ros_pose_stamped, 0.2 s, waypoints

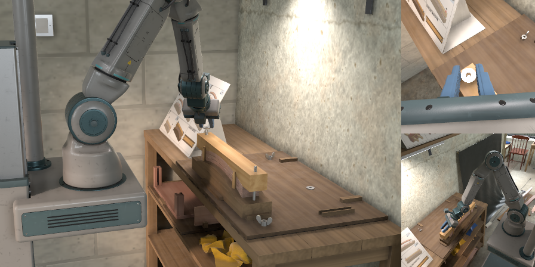R 466 313 168, 39 62 -68, 86 -51 3, 24. Base. Camera -91 -1303 596, 30 92 -26, 95 -31 1
pose: {position: {x: 0.4655, y: 0.3127, z: 0.1675}, orientation: {x: -0.793, y: -0.457, z: -0.356, w: 0.188}}
gripper: {position: 0.0239}
base: {forward: 0.0000, left: 0.0000, turn_left: 0.000}

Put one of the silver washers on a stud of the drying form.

pose: {position: {x: 0.4651, y: 0.3120, z: 0.1634}, orientation: {x: -0.795, y: -0.455, z: -0.357, w: 0.182}}
gripper: {position: 0.0148}
